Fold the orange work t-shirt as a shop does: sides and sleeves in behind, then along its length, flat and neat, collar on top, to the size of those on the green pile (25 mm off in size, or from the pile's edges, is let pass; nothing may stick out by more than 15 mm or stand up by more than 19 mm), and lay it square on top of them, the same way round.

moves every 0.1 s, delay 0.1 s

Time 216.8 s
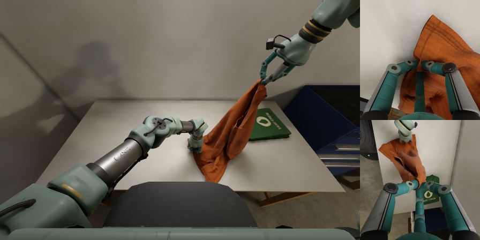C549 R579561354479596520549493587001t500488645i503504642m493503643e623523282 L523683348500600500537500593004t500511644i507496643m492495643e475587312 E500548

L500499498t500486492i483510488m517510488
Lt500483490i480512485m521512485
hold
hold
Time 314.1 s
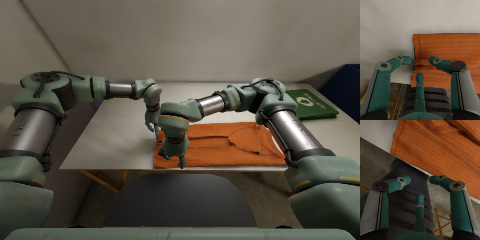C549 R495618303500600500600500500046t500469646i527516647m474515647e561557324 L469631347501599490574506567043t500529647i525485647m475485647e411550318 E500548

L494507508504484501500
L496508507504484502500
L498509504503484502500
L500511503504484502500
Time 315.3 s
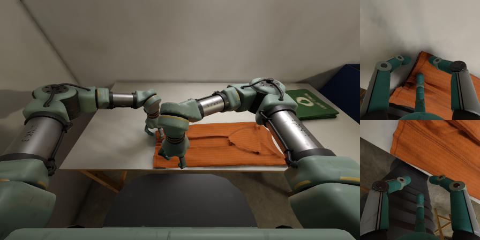C549 R495618303500600500600500500046t500469646i527516647m474515647e561557324 L467643351500600500537501593043t500529647i526485647m475485647e410559318 E500548

hold
Lt500501500
hold
Lm498501501
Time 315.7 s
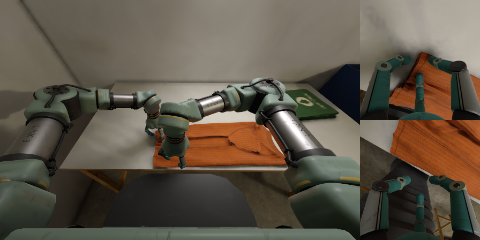C548 R495618304500600500600500500046t500469646i527516647m474515647e561557324 L467643352500600500537500593043t500529646i526485647m475485646e410560318 E500548

Lt500502500
Lt500499500i497502499m501502500
Lt500495498i493505497m506504498
Lt500491497i488507495m511507496
Lt500490497i488507495m512508496
Lt500494499i492504498m508505498
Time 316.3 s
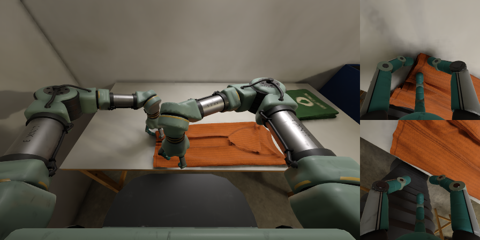C549 R495618304500600500600500500046t500469646i527516647m474515647e561557324 L467644352500600500537500593032t500525644i519489644m480488644e410560318 E500548

Li498501500m502502500
Lt500500502i502499503m499500502
Lt500501502i504498503m497499503
Lt500502501m497498502
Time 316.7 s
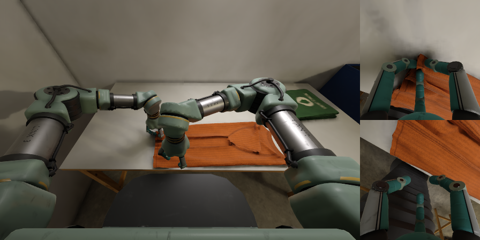C549 R495618303500600500600500500046t500469646i527516647m474515647e561557324 L467644352500600500537500593019t500519644i513492643m486492643e410560318 E500548

L500502498t500504501i505497501m495497502
Lt500506502i506496502m492496503
Lt500506502i506496502m492496503
Lt500507503m491495504
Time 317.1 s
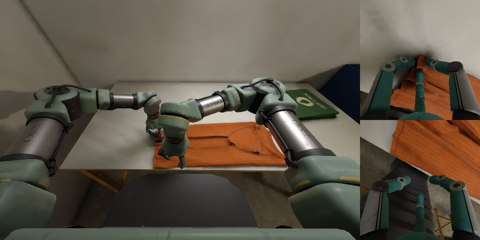C549 R495618303500600500600500500046t500469646i527516647m474515647e561557324 L467644352500600500537500593025t500521644i519489645m485491644e410560318 E500548

Lt500507503m491495504
Lt500504502i500501500m494497503
Lt500503502i499501500m494497503
L501503499t500500501i497502499m499500501
Lt500495499i492505497m505503499
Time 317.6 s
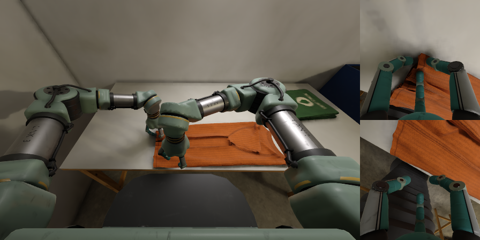C549 R495618304500600500600500500046t500469646i527516647m474515647e561557324 L467644352500600500537500593031t500524646i522488647m482489645e411560318 E500548

Lt500492497i487507494m510506496
Li490505496m508505497
L500502498t500494498i493504497m507505497
Lt500497500i498501500m503502500
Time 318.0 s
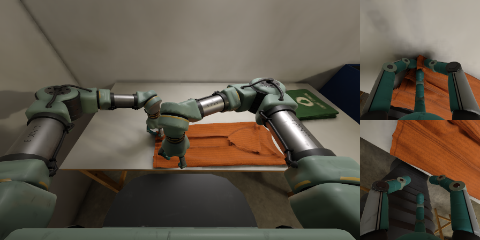C549 R495618303500600500600500500046t500469646i527516647m474515647e561557324 L468644352500600500537500593014t500517644i512493642m488493643e411560318 E500548

L500501497t500496499i496503499m504503499
L501501497t500496499i497502499
Lt500495499i495503498m505503498
L501501498m503502499
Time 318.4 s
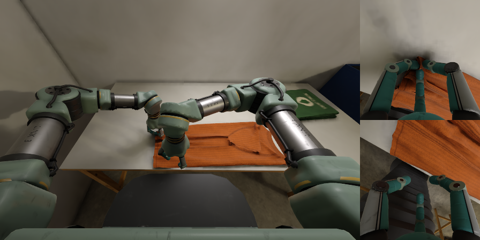C549 R495618303500600500600500500046t500469646i527516647m474515647e561557324 L468644352500600500537500593007t500514643i509495642m492495642e411560318 E500548

L501501498t500495499i494503498m504503498
L501501498m505503498
L501501498t500494498i492504497m507504497
L501501498t500493497i491505495m508505496
L502501498t500490496i489506494m510506494
Lt500489495i487507493m511507493
Lt500487493i485509490m514509490
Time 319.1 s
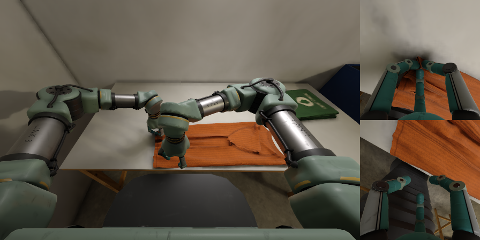C549 R495618303500600500600500500046t500469646i527516647m474515647e561557324 L468644352500600500537500593004t500512644i508495643m493495642e412560318 E500548

L502501498t500485492i482510488m517511488
Lt500484491i481511486m518511486
L502501498t500483490i479512485m519512485
Lt500483490m520512485
L502501498
hold
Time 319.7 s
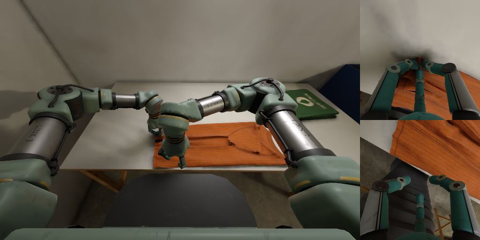C549 R495618303500600500600500500046t500469646i527516647m474515647e561557324 L469644352500600500537500593003t500511644i508495643m494495643e412560318 E500548

Li479512484
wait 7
R496500500t500501500 L501501499499500499500
R491501501 L501500500497500499500
R486503502 L501500501496500498500
R484504503 L500499502495500498500t500483490
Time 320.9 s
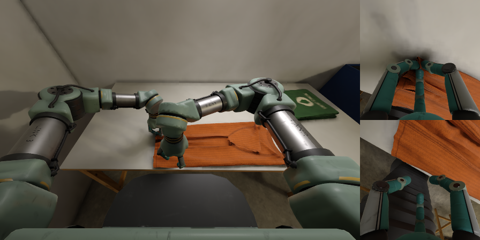C549 R493618304500600500600500500045t500470646i527516647m474515647e560557324 L469644353501600499537501593003t500511644i508495643m494495643e412560319 E500548

R483505503 L500498503494500497500
R483505504 L500498504493500497500
R482506503 L500497504493500497500
R482507504 L500497504493500497500
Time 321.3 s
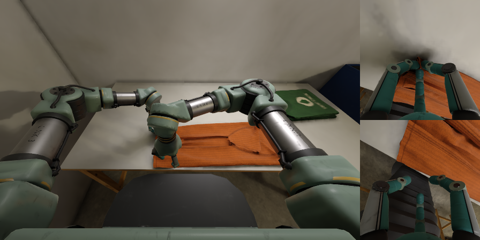C549 R487620305500600500600500500045t500470646i527516647m474515647e555558324 L469644354504600492537506593003t500511644i508495643m494495643e413561319 E500548

R482509503 L500496504494500497500
R483510504 L501496504494500497500
R483510504 L501496504494500497500
R484511504 L501496504494500497500
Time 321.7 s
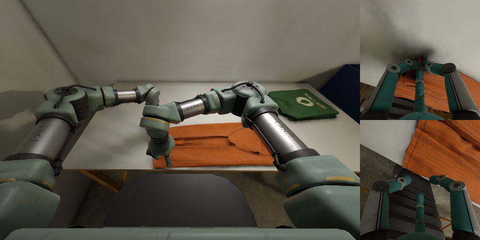C549 R481623306500600500600500500045t500470646i527516647m474515647e550560324 L469643355507598484537512592003t500511644i508495643m494495643e415561319 E500548

R484512503 L501497503495500497500
R485513503 L500497502496499498500
R486513504e488514497 L500498501497500499500
R487513504
